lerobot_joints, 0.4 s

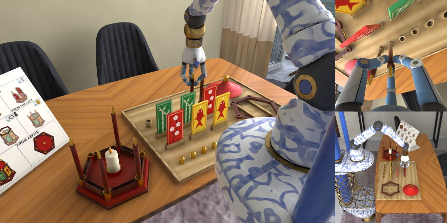R joints 10 44 4 93 -4 43 -34, 567 -60 884, 1 0 -100, 87 50 1, 10, tips 0 -14 145, 10 6 145, -11 6 145. Torso joints 562. Base. Camera -162 483 1366, 71 -42 -57, -52 -86 -1
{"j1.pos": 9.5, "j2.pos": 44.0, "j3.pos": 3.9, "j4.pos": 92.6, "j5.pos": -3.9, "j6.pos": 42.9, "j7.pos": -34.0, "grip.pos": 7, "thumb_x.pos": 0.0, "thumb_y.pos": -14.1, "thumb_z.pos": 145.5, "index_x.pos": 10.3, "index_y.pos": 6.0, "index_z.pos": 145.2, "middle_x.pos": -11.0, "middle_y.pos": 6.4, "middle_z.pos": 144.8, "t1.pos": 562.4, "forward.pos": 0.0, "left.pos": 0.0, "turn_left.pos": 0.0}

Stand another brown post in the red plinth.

{"j1.pos": 9.5, "j2.pos": 43.7, "j3.pos": 3.9, "j4.pos": 92.6, "j5.pos": -3.9, "j6.pos": 43.3, "j7.pos": -34.0, "grip.pos": 15, "thumb_x.pos": 0.0, "thumb_y.pos": 11.0, "thumb_z.pos": 129.3, "index_x.pos": -19.5, "index_y.pos": -11.1, "index_z.pos": 119.7, "middle_x.pos": 18.8, "middle_y.pos": -10.7, "middle_z.pos": 119.8, "t1.pos": 562.4, "forward.pos": 0.0, "left.pos": -0.1, "turn_left.pos": 0.0}
